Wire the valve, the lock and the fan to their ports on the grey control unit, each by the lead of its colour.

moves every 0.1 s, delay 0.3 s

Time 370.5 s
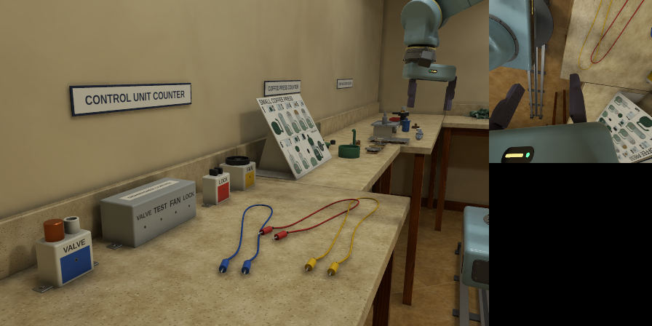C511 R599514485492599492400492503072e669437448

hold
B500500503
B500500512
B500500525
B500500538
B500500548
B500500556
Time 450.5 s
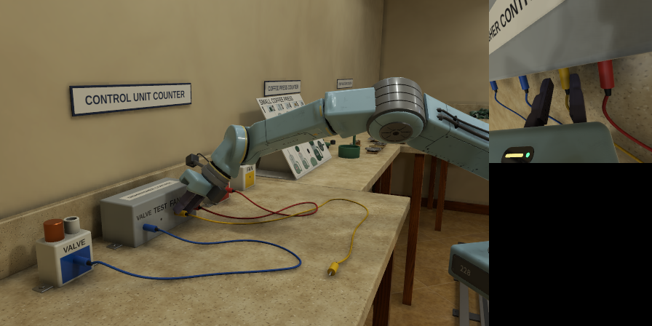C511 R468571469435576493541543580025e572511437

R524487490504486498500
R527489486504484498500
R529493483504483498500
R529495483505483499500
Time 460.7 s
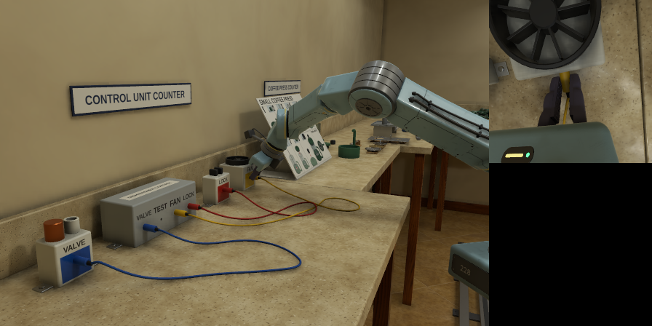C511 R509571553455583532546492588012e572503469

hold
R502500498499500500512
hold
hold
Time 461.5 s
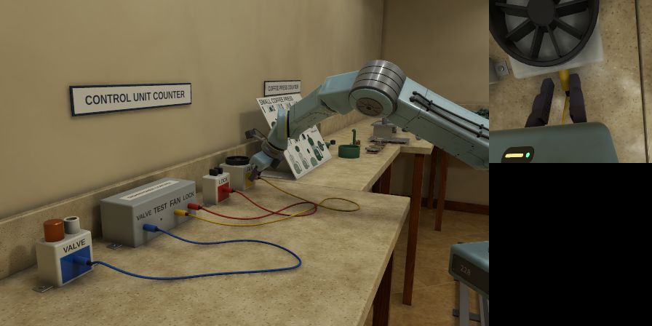C511 R510571552455583532547492588024e572503469

R516476491
R523469487499500500515
R529465482498501501500
R532465480497501500500
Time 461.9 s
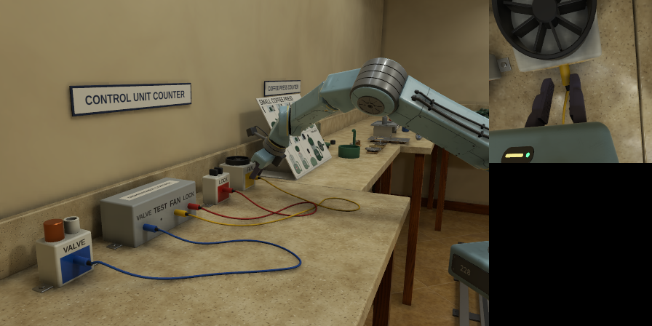C511 R513567551455584531546491588027e575498466

R532468481497500500500
R528473484498500500500
R521480489
R513486492499500499500
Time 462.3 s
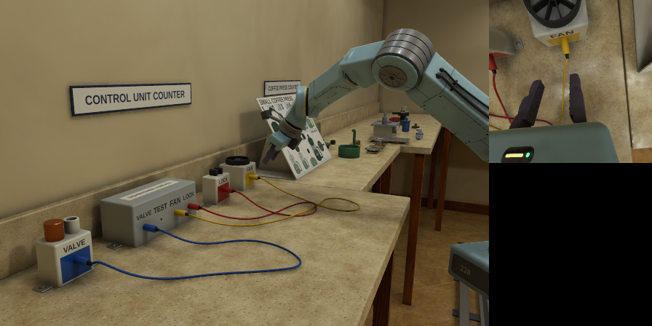C511 R525552543455584529547495588040e586483459

R507493496
R502498499
hold
hold
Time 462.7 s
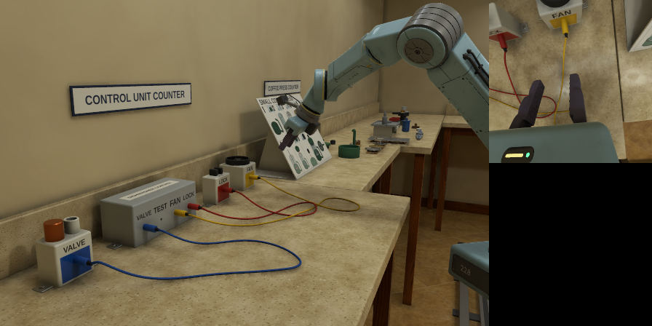C511 R534544538455585527546496589040e593476455

hold
hold
hold
hold
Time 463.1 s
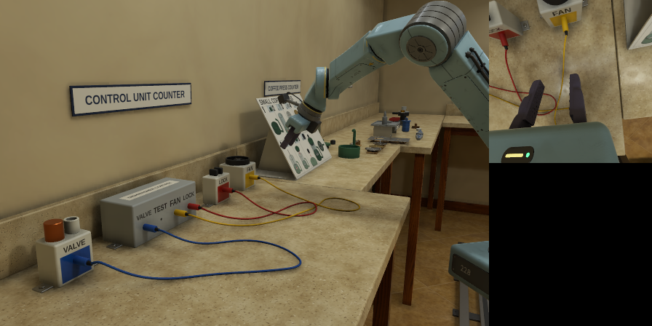C511 R534544538455585527546496588040e593476455

hold
hold
hold
hold
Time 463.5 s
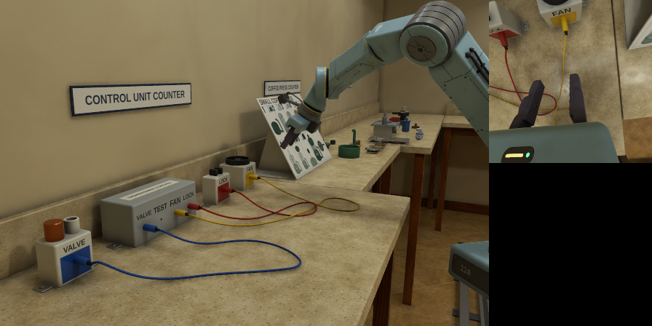C511 R534544538455585527547496588040e593476455

hold
hold
hold
hold
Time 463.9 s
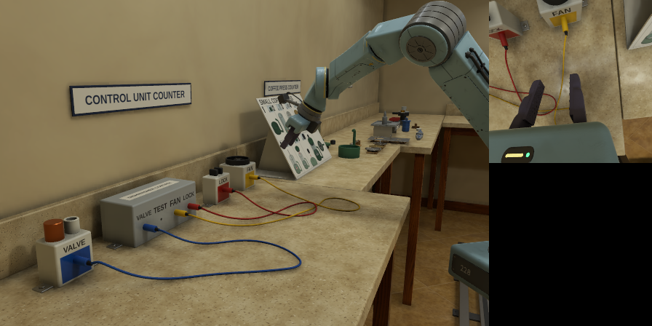C511 R534544538455585527547496588040e593476455

done
